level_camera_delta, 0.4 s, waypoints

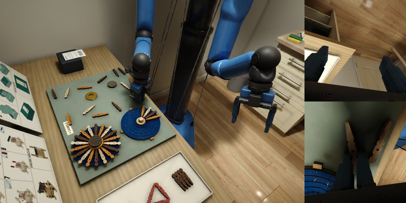R -10 660 648, 0 100 0, 56 0 83, 11. L 381 492 399, 5 91 -40, 78 -29 -55, 94. Base. Camera 693, 6 72 70, 100 -8 0

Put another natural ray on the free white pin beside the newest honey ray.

R502486497500499500489 L500500500 B500500500
